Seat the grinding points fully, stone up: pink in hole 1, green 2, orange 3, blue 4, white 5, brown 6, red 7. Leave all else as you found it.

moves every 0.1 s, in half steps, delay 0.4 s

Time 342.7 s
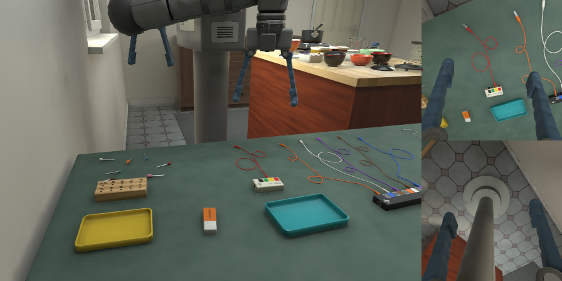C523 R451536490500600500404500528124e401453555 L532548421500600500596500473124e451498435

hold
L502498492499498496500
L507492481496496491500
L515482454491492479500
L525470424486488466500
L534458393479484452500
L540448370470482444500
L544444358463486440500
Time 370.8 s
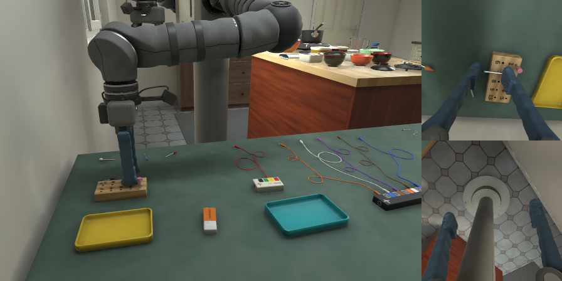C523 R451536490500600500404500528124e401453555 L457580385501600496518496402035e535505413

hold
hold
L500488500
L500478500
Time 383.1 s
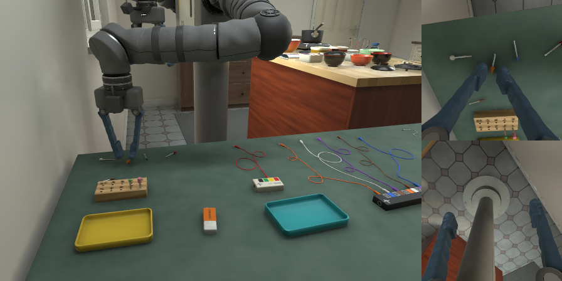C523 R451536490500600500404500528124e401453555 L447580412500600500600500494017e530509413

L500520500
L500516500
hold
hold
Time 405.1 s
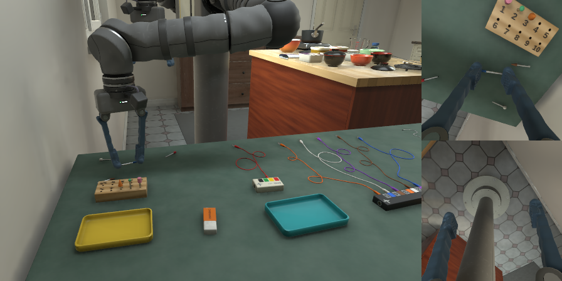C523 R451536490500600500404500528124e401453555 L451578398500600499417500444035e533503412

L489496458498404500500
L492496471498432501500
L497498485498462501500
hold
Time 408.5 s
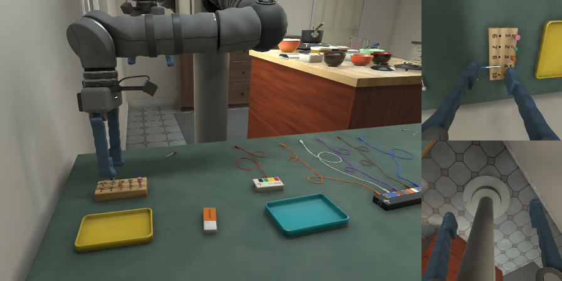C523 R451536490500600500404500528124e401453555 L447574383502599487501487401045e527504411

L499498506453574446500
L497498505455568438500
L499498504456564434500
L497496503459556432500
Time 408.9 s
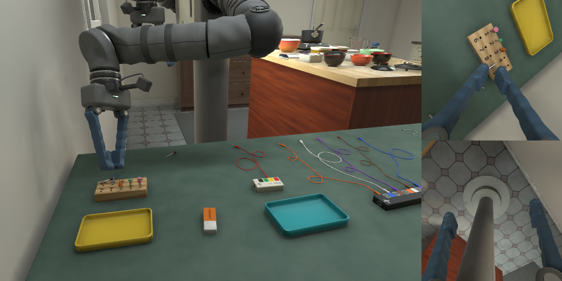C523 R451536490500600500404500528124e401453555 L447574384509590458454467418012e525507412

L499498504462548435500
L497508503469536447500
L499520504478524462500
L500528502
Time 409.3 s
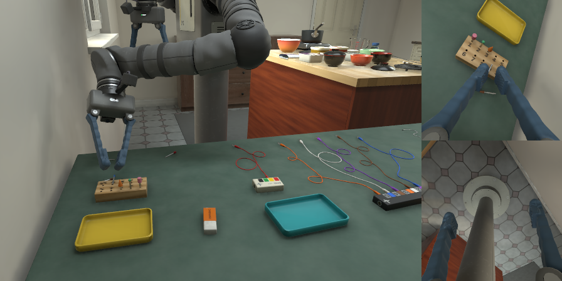C523 R451536490500600500404500528124e401453555 L447574385514569429412476459012e519514414

L500528502494504490500
L500522500
L500512500
hold
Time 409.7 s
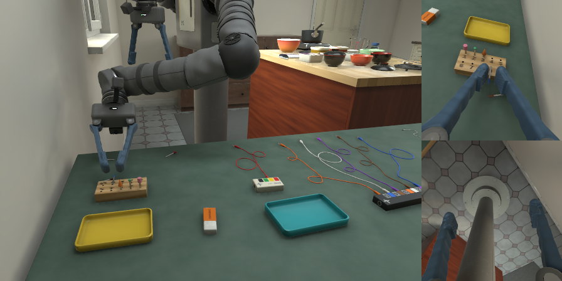C523 R451536490500600500404500528124e401453555 L447575385516553417402496479012e514520416

hold
hold
L502506499
L502514499500502500500
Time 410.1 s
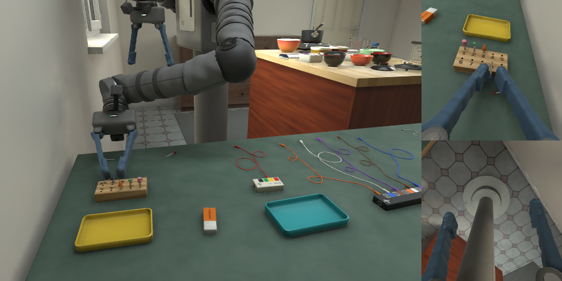C523 R451536490500600500404500528124e401453555 L447579385516550415402500481012e513523418

L502516499
L500516500
hold
L500506502
hold
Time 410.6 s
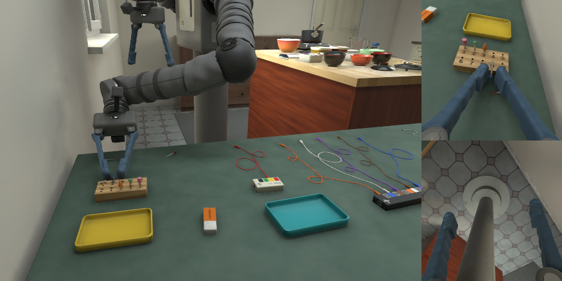C523 R451536490500600500404500528124e401453555 L447580385516550415402500482012e513523418

L500502500500500500488
hold
hold
hold
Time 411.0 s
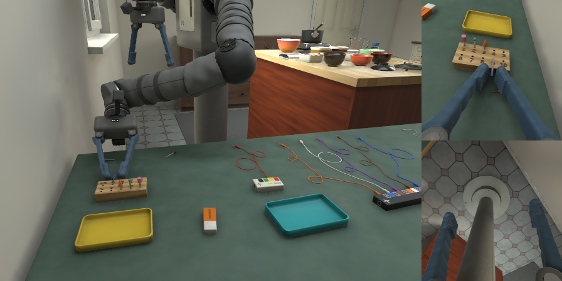C523 R451536490500600500404500528124e401453555 L447582385516550415402500482012e513523418

hold
hold
hold
hold
L500490500501500502500
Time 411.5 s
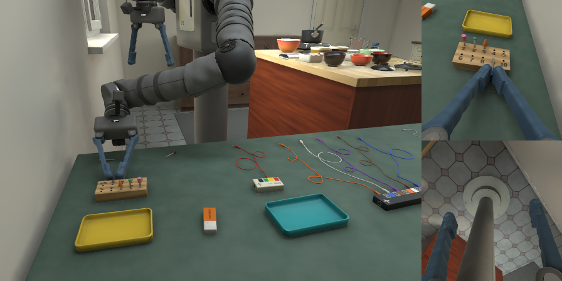C523 R451536490500600500404500528124e401453555 L447582385516550415402500482003e513524418

L500480498503498505500
L499476496510496517500
L500482492520490529500
L501488486533482549500
L501490480547472563500
L499488477555466571500
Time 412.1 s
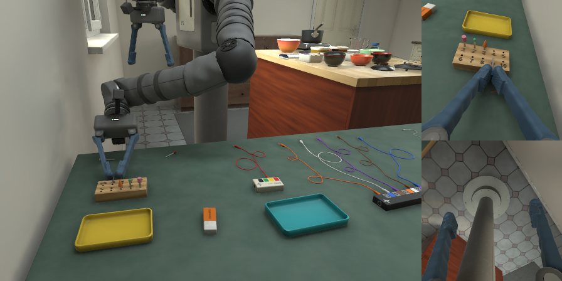C523 R451536490500600500404500528124e401453555 L447581385515551415402499482002e513523418

L497486477561460570500
L497484479566454567500
L495482478569450562500
L495482476573446557500
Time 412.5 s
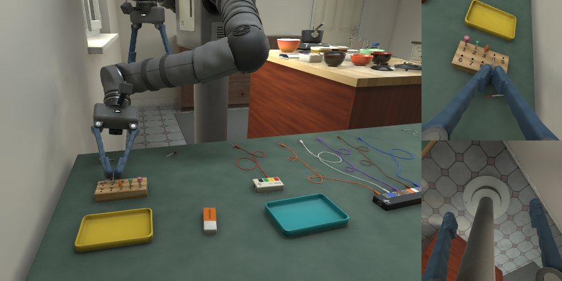C523 R451536490500600500404500528124e401453555 L447578383509566425406480471002e520514414

L495480476574444551500
L497480477576444543500
L497482477572446534500
L496484481560458525500
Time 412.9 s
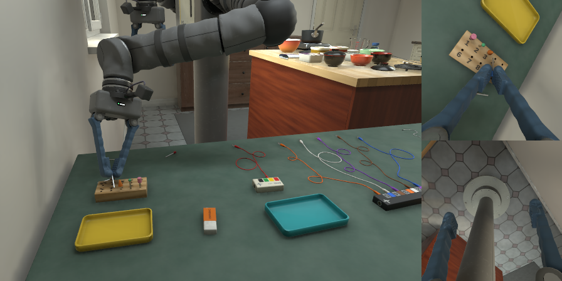C523 R451536490500600500404500528124e401453555 L447577380497587450426465443002e532500411

L495490486543470517500
L497494495525482508500
hold
L500500500
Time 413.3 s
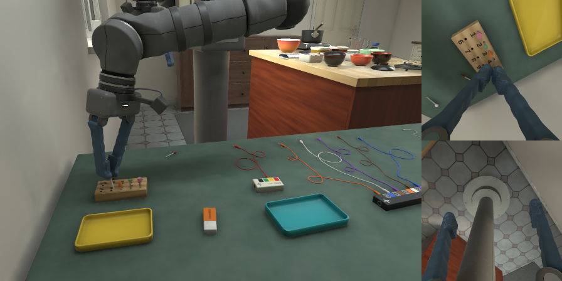C523 R451536490500600500404500528124e401453555 L447574376479597491462484409002e536493411

hold
hold
hold
L500500500
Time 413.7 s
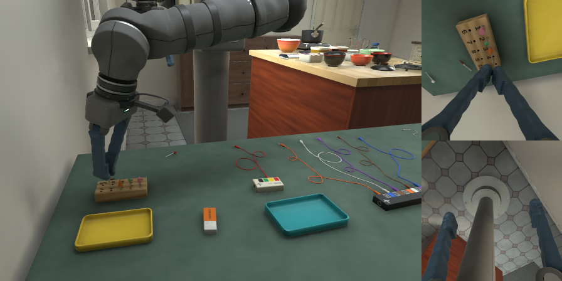C523 R451536490500600500404500528124e401453555 L446572374473596507476500403002e535494411

L500502500
L500508500
L500510500500498502500
L498510500
L498506501
L498504501502500500500
L498504501
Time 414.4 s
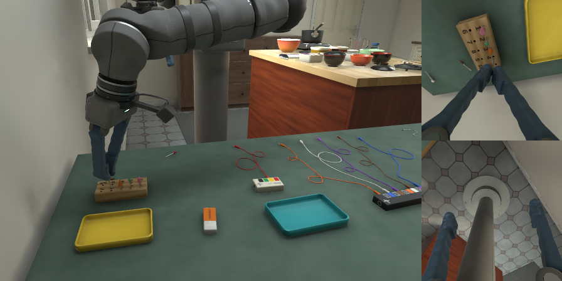C523 R451536490500600500404500528124e401453555 L446573374473596507476500403002e535495411

hold
L500502500501500506500
L502502500504500517500
L506500499508500529500
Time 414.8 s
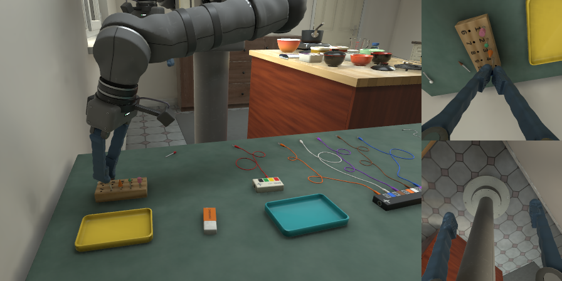C523 R451536490500600500404500528124e401453555 L446574374472596507477500403002e535495411

L507498498509500533500
L507500496506500526500
hold
hold
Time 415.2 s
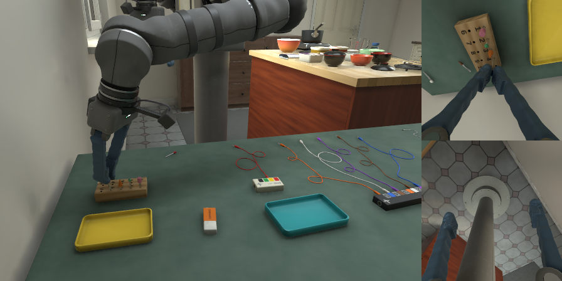C523 R451536490500600500404500528124e401453555 L446574374469595508476500403002e536494411

hold
hold
L502502500501500502500
L502504500501500504500
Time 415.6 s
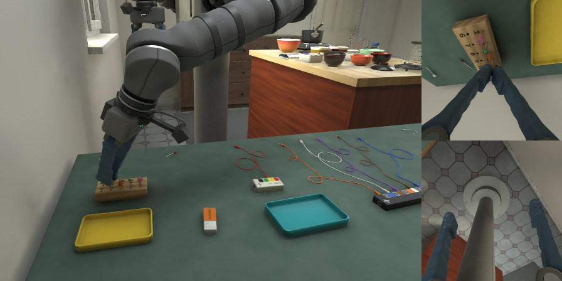C523 R451536490500600500404500528124e401453555 L447574374455588512476501403002e541489412

L502510500501500504500
L500514500
L500516500
L500514500
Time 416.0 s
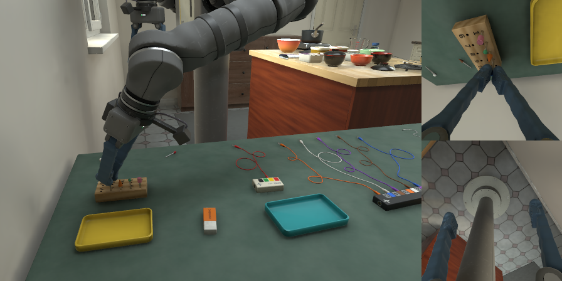C523 R451536490500600500404500528124e401453555 L447575374454588512476501403002e541489412

hold
L500504500500500500510
L500502500500500500503
hold
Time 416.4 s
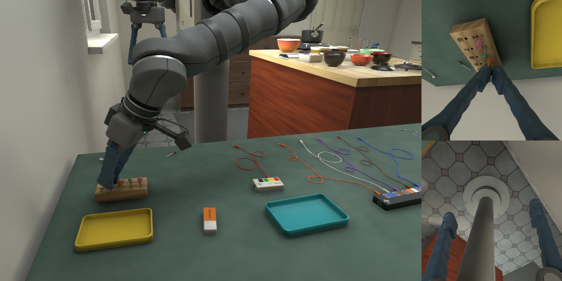C523 R451536490500600500404500528124e401453555 L447576374452587512476501403002e541489412

hold
hold
hold
hold
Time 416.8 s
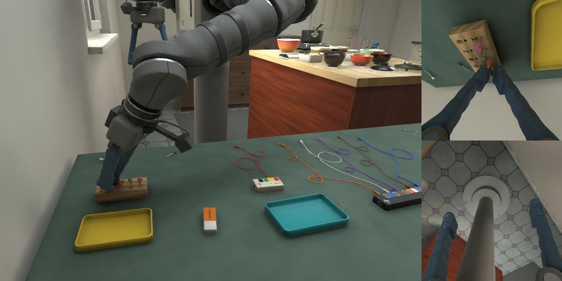C523 R451536490500600500404500528124e401453555 L447577374452587512476501403015e541490412

hold
L500488500
L500476502
L496466509500498498500
L491466522502494492509
L476476550503486480500
L463488577503480470500
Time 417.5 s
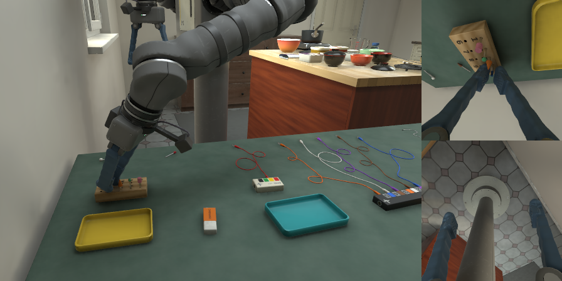C523 R451536490500600500404500528124e401453555 L447577374452587512476501403008e541490412

L450498605503472462500
L443500618501466455500
L439500625499462452500
L438500623495462453500
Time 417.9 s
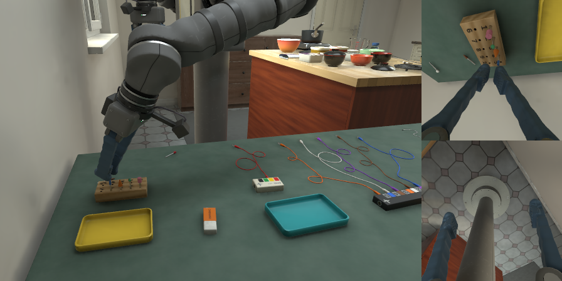C523 R451536490500600500404500528124e401453555 L446572377456589512479502402008e542487412

L444504612494466457500
L452510596492472463500
L466526566494480474500
L480542540495488485500
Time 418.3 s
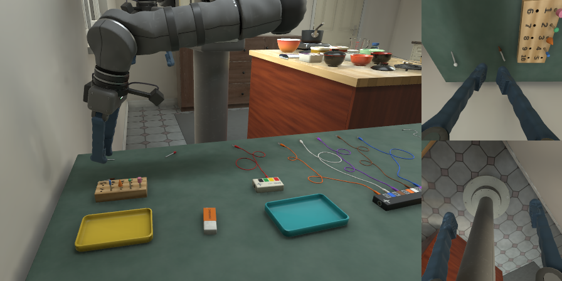C523 R451536490500600500404500528124e401453555 L437572396476597507498507400017e533497411

L491546519
L498538508
L500522502
hold
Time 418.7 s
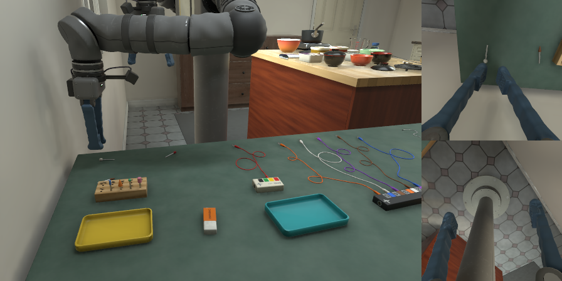C523 R451536490500600500404500528124e401453555 L430573412495600501515502401017e514508412

L500504500
hold
hold
L500508500
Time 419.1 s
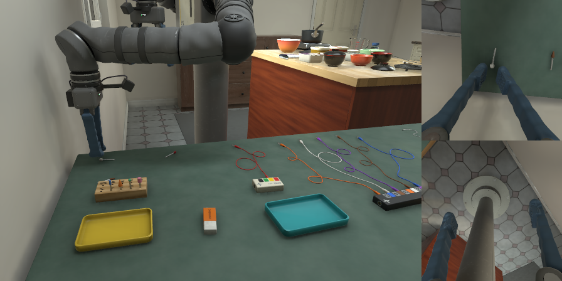C523 R451536490500600500404500528124e401453555 L428580415500600500518500402017e511511413

L500516500
L500522500500502500500
L500522500
L500520500
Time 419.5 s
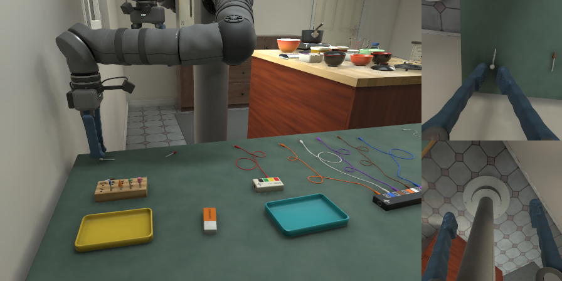C523 R451536490500600500404500528124e401453555 L428581415500600500518500402017e511512413

L500516500
L500510500
hold
L500504500500500500492
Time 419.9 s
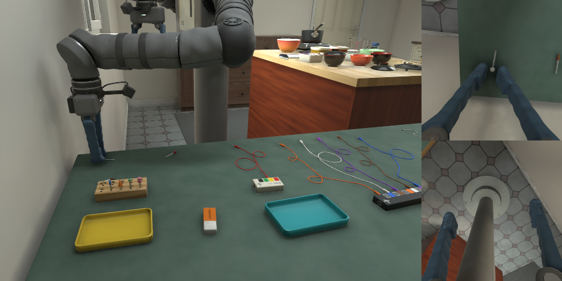C523 R451536490500600500404500528124e401453555 L428584415500600500518500402017e511513413

hold
hold
hold
hold
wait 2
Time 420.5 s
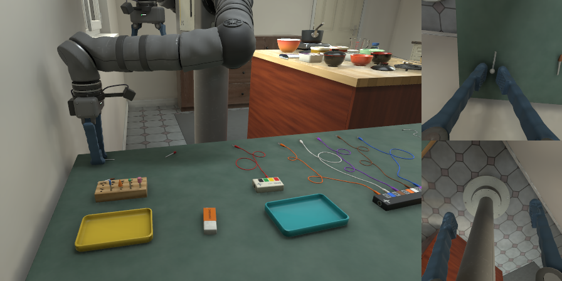C523 R451536490500600500404500528124e401453555 L428585415500600500517500402017e511514414

hold
L500492500
L502480499500504500500
L510474492500518500500
L523478483500536500500
L542486471498568500500
L561490461496596501500
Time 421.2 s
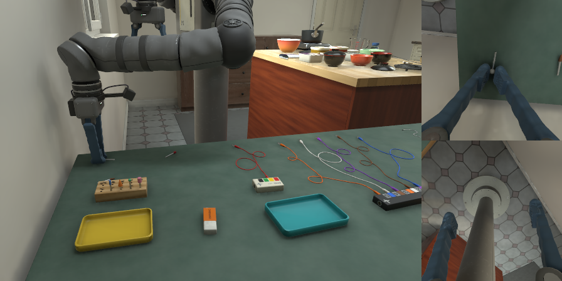C523 R451536490500600500404500528124e401453555 L428585415500600500517500401008e511514414

L573490452496616501500
L579492447494628499500
L581492445494632499500
L581492445493634496500
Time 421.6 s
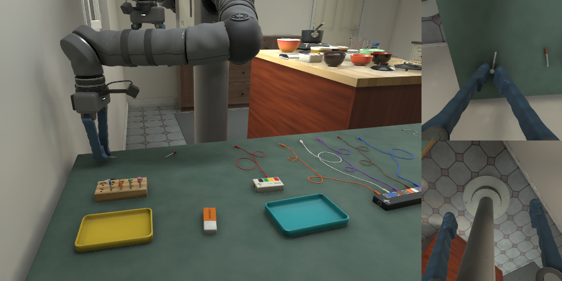C523 R451536490500600500404500528124e401453555 L432581412500600499492499400008e514511413

L581490445493634496500
L581492447491634494500
L579492447493628494500
L573492452493620494500
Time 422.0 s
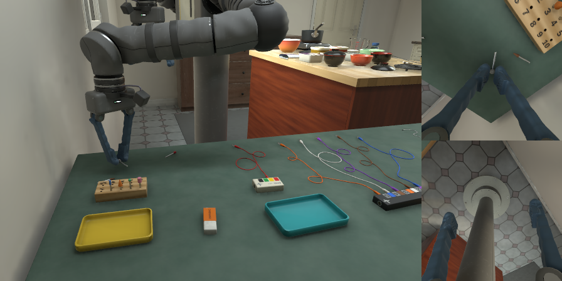C523 R451536490500600500404500528124e401453555 L445580403498600497428497431008e527504412

L556494462495594495500
L540494472495568497500
L522498485497538497500
L512498493498518500500
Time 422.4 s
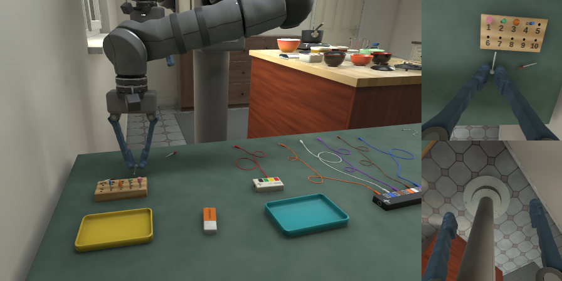C523 R451536490500600500404500528124e401453555 L459579394498600494400498500008e538492412

hold
hold
hold
hold
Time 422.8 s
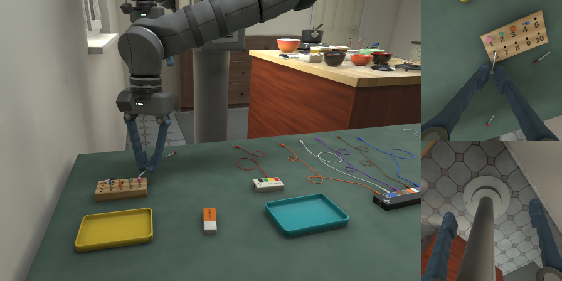C523 R451536490500600500404500528124e401453555 L465578390497600492407500537008e543484412

L500508500
L500514500
L500518502
L500514500
L500510500
L500506500
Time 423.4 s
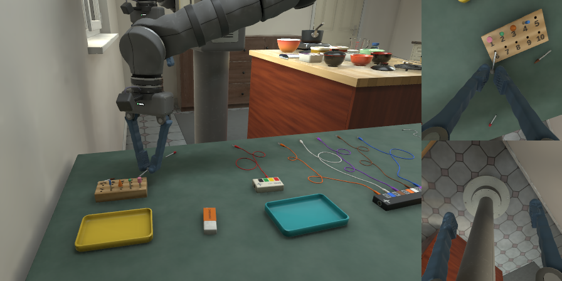C523 R451536490500600500404500528124e401453555 L465578390497600492408500538008e544483413

hold
L500502500500500500509
hold
hold
